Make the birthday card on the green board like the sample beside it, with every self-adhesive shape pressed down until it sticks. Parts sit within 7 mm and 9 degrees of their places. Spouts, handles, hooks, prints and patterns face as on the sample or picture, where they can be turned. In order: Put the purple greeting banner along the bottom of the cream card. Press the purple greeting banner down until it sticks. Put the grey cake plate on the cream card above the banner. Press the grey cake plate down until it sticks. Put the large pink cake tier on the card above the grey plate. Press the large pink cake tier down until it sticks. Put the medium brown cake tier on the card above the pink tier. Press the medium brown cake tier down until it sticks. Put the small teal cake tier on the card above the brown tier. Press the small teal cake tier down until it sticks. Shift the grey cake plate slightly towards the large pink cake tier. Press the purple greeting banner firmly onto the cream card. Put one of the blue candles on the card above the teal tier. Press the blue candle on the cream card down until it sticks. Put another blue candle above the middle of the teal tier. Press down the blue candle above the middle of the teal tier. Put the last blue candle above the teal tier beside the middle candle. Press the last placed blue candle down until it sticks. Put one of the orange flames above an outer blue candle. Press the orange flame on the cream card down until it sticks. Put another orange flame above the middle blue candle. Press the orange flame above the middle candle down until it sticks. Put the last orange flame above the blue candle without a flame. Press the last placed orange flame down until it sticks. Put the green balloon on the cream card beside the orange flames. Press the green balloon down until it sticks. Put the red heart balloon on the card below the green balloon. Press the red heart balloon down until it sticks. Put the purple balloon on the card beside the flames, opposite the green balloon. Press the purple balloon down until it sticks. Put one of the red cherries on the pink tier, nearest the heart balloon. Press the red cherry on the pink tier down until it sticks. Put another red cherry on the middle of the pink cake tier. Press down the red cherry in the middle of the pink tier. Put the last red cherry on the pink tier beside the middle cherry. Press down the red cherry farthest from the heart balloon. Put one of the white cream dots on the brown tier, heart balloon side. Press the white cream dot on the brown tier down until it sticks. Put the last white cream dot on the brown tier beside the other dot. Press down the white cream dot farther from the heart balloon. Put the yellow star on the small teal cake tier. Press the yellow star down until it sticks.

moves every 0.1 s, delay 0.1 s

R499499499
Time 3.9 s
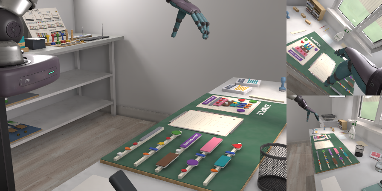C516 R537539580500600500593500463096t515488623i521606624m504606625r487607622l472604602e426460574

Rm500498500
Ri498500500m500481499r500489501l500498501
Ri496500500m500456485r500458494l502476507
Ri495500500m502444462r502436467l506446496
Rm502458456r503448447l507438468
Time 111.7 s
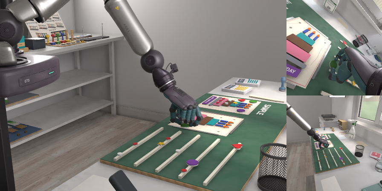C516 R531607531500600500585500448015t517525607i518566608m506544565r490542558l479541552e457487570

R560498541t499501499m500500502
R560499542
R560499541
R560499542
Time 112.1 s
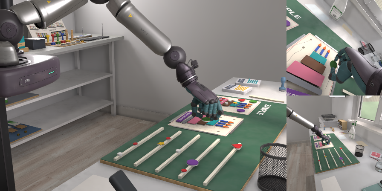C516 R551606544499600500585500447015t517526607i517566609m506544567r490541560l478541554e459501579

R557501539
R552504536
R541510529
R528515521
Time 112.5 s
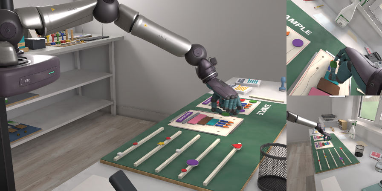C516 R569607556499600500585500447015t517525607i517566609m506544568r490541560l478541554e464517577

R515517513
R506514506
R502509502
R500504500501499499500
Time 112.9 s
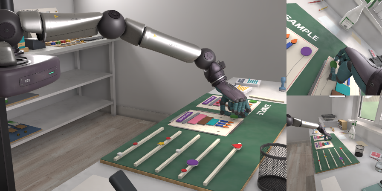C516 R577612562500600500585500447015t517525607i517566609m506544568r490541560l478541554e468529571

hold
hold
hold
hold
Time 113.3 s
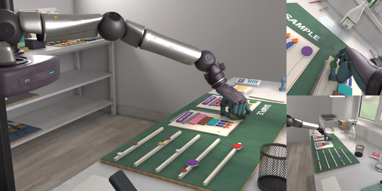C516 R577613562500600500585500448015t517525607i517566608m506544568r490541560l478541554e468530571

R499499500500500500500t500501499i500498499
R499498500t500500499i500500501
R499495500502500503500t500498500i500502500
R498493500504500507500t499495500i499505500
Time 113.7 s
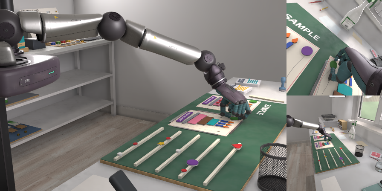C516 R577613562500600500585500448015t517525607i517566609m506544568r490541560l478541554e468530571

R488491505506500510500t499496500i499506499
R479492510506500510500t500499500m500499503r500500502l500500502
R479497511505500508500m500499505r500500503
R485503508r500500503
